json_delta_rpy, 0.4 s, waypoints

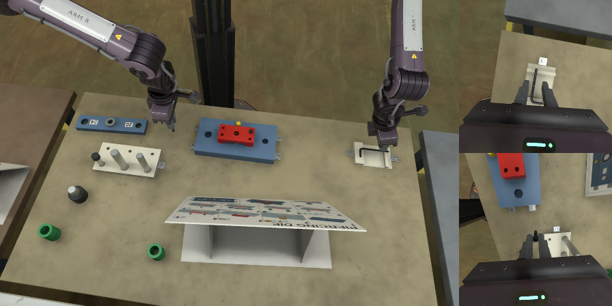R 359 -249 146, 0 0 -100, 91 -42 0, 11. L 575 362 70, 11 32 -94, 94 -34 0, 26. Base. Camera 888 -227 902, -45 13 -89, 29 96 -1

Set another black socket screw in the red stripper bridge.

{"right": {"position": {"x": 21.1, "y": 97.0, "z": 3.1}, "rotation": {"roll": 0.0, "pitch": -0.2, "yaw": 30.6}, "grip": 0.00}, "left": {"position": {"x": -0.5, "y": -0.6, "z": 0.5}}}
